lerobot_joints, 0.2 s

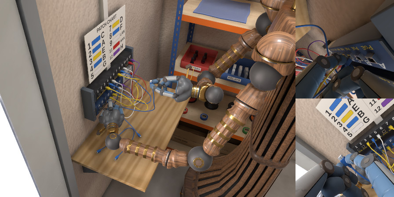R joints -14 33 -71 116 -56 -99 -122, 536 249 454, 100 8 -3, -3 0 -100, 0, tips 0 21 147, 14 1 181, 0 -25 104, -14 1 181. L joints 61 34 -67 73 -61 61 1, 790 223 214, 48 -88 -3, 88 48 -4, 0, tips 0 -33 116, 12 4 180, -1 8 149, -13 0 180. Torso joints 483. Base. Camera 266 1226 1254, 22 -72 -66, -94 -34 5
{"right_j1.pos": -14.3, "right_j2.pos": 33.5, "right_j3.pos": -71.3, "right_j4.pos": 116.3, "right_j5.pos": -55.7, "right_j6.pos": -99.4, "right_j7.pos": -121.8, "right_grip.pos": 0, "right_thumb_x.pos": 0.0, "right_thumb_y.pos": 21.2, "right_thumb_z.pos": 147.0, "right_index_x.pos": 14.4, "right_index_y.pos": 0.7, "right_index_z.pos": 181.2, "right_middle_x.pos": 0.1, "right_middle_y.pos": -24.6, "right_middle_z.pos": 104.0, "right_ring_x.pos": -13.6, "right_ring_y.pos": 1.2, "right_ring_z.pos": 181.0, "left_j1.pos": 60.9, "left_j2.pos": 33.5, "left_j3.pos": -66.7, "left_j4.pos": 72.9, "left_j5.pos": -60.6, "left_j6.pos": 60.6, "left_j7.pos": 0.6, "left_grip.pos": 0, "left_thumb_x.pos": 0.0, "left_thumb_y.pos": -33.3, "left_thumb_z.pos": 116.4, "left_index_x.pos": 12.2, "left_index_y.pos": 3.8, "left_index_z.pos": 180.1, "left_middle_x.pos": -0.7, "left_middle_y.pos": 7.6, "left_middle_z.pos": 148.7, "left_ring_x.pos": -13.4, "left_ring_y.pos": -0.5, "left_ring_z.pos": 180.2, "t1.pos": 483.5, "forward.pos": 0.0, "left.pos": 0.0, "turn_left.pos": 0.0}

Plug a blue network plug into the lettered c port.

{"right_j1.pos": -14.3, "right_j2.pos": 33.5, "right_j3.pos": -71.3, "right_j4.pos": 116.3, "right_j5.pos": -55.7, "right_j6.pos": -99.3, "right_j7.pos": -121.7, "right_grip.pos": 0, "right_thumb_x.pos": 0.0, "right_thumb_y.pos": 25.7, "right_thumb_z.pos": 140.8, "right_index_x.pos": 2.7, "right_index_y.pos": 0.3, "right_index_z.pos": 175.1, "right_middle_x.pos": 0.1, "right_middle_y.pos": -25.7, "right_middle_z.pos": 111.4, "right_ring_x.pos": -0.3, "right_ring_y.pos": 1.1, "right_ring_z.pos": 174.1, "left_j1.pos": 60.7, "left_j2.pos": 33.6, "left_j3.pos": -66.6, "left_j4.pos": 72.7, "left_j5.pos": -60.6, "left_j6.pos": 60.2, "left_j7.pos": 0.6, "left_grip.pos": 0, "left_thumb_x.pos": 0.0, "left_thumb_y.pos": -34.1, "left_thumb_z.pos": 122.2, "left_index_x.pos": 20.2, "left_index_y.pos": 3.8, "left_index_z.pos": 181.1, "left_middle_x.pos": -0.2, "left_middle_y.pos": 16.7, "left_middle_z.pos": 139.8, "left_ring_x.pos": -17.4, "left_ring_y.pos": -0.5, "left_ring_z.pos": 180.2, "t1.pos": 483.5, "forward.pos": 0.2, "left.pos": 0.0, "turn_left.pos": 0.0}
